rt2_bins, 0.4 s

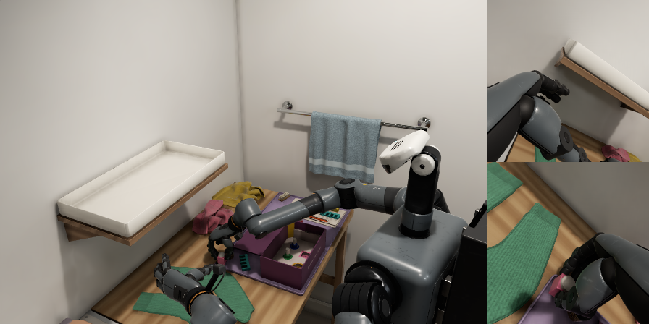R 667 56 46, 0 0 -100, 92 38 0, 22, tips 16 26 123, 25 64 125, 6 65 124, -13 40 62. L 458 359 311, 57 -77 -28, -81 -57 -10, 96, tips 17 13 122, 29 -106 123, 6 -107 125, -18 -107 121. Base. Camera -204 837 974, 62 -65 -43, -74 -67 -4

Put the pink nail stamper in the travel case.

0 128 127 138 128 128 128 235 128 128 128 128 128 128 128 128 128 128 129 126 128 128 128 128 128 128 0 128 128 128 128 128 128 128 128 128 128 128 128 128 128 128
